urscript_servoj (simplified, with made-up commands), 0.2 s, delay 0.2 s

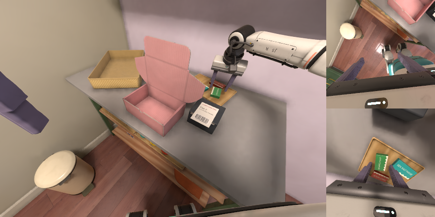R joints 97 43 -99 68 -96 80 -120, 625 -364 59, 21 -14 -97, 56 83 0, 65. L joints 139 54 -85 118 -41 112 -104, 260 220 311, 0 0 -100, 0 -100 0, 128. Torso joints 287. Base. Camera 149 -9 436, 68 -8 -73, -11 -99 0
right: servoj([1.6979, 0.7423, -1.7355, 1.1828, -1.6696, 1.4023, -2.0990])
right: rq_move(126)
left: servoj([2.4233, 0.9411, -1.4856, 2.0562, -0.7109, 1.9593, -1.8228])
left: rq_move(0)
set_torso([0.287])
set_base([0.000, 0.000, 0.0000])

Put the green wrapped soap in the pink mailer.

right: servoj([1.6581, 0.7399, -1.7611, 1.1862, -1.6797, 1.3449, -2.0814])
left: servoj([2.4227, 0.9423, -1.4859, 2.0582, -0.7116, 1.9582, -1.8227])
set_base([0.000, 0.000, -0.0001])
